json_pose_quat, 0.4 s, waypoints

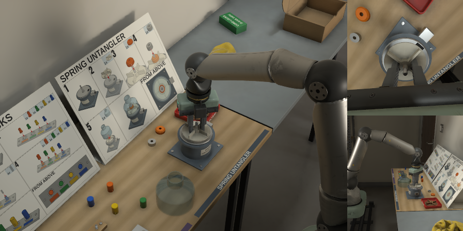R 515 -73 97, 1 0 -100, -71 -71 0, 24. Camera -45 836 1125, 42 -60 -68, -82 -58 0
{"arm": {"position": [0.515, -0.073, 0.097], "rotation": [0.001, -0.924, 0.382, -0.003], "gripper": 0.024}}

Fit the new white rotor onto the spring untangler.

{"arm": {"position": [0.515, -0.073, 0.096], "gripper": 0.042}}
